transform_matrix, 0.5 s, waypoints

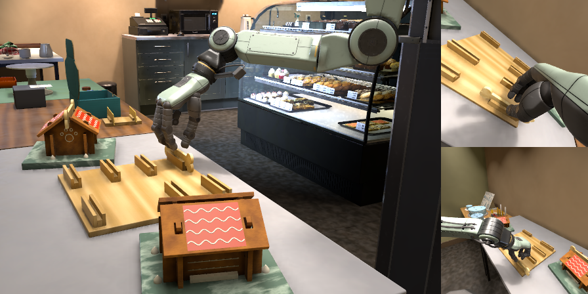R 469 -286 70, 5 0 -100, 100 -3 5, 15, tips 19 40 149, 31 72 150, 8 74 150, -13 48 79. Camera 898 668 371, -47 -83 -29, -87 49 1
matrix: 0.025 0.998 0.055 0.469 1.000 -0.025 0.002 -0.286 0.003 0.055 -0.999 0.070; gripper: 0.015; thumb: 0.019 0.040 0.149; index: 0.031 0.072 0.150; middle: 0.008 0.074 0.150; ring: -0.013 0.048 0.079

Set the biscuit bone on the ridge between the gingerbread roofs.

matrix: 0.025 0.998 0.056 0.469 1.000 -0.025 0.001 -0.286 0.002 0.056 -0.998 0.054; gripper: 0.002; thumb: 0.020 0.047 0.148; index: 0.031 0.064 0.149; middle: 0.008 0.068 0.149; ring: -0.013 0.048 0.080
